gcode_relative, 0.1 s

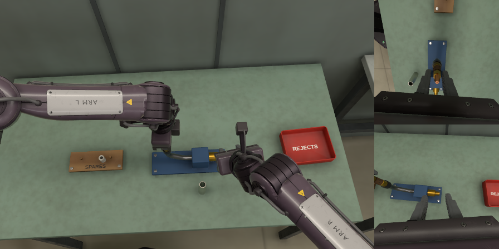R 501 -225 215, 52 22 -82, 40 -92 1, 37. L 501 -41 198, 0 0 -100, 98 18 0, 23. Base. Camera 171 -189 1052, 42 10 -90, 20 -98 -2

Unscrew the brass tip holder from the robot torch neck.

T2 G91 G1 X-0.1 Y0.4 Z0.0 A0.1 B0.0 C-12.4 S22.9
